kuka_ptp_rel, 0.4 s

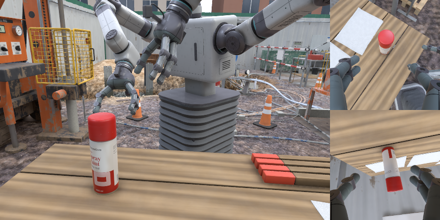R joints 124 5 -121 91 -114 27 165, 592 174 168, 54 53 -65, -64 77 10, 100, tips 0 -60 146, 12 58 146, -12 58 146. L joints -11 118 24 108 -72 54 -73, 578 327 298, 48 -13 -87, -23 -97 2, 100, tips 0 59 145, 12 -58 147, -12 -58 147. Torso joints 223. Camera 899 763 371, -63 -72 -30, -76 65 2

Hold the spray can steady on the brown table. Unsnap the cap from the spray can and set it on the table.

R: PTP_REL {A1 -18.83, A2 2.48, A3 11.34, A4 -5.69, A5 -27.05, A6 -1.27, A7 -2.76}
R: GRIP(101.0)
L: PTP_REL {A1 -7.08, A2 1.06, A3 0.91, A4 -1.07, A5 -4.28, A6 -12.75, A7 -0.24}
L: GRIP(100.9)
SET_torso({t1 -1.4})
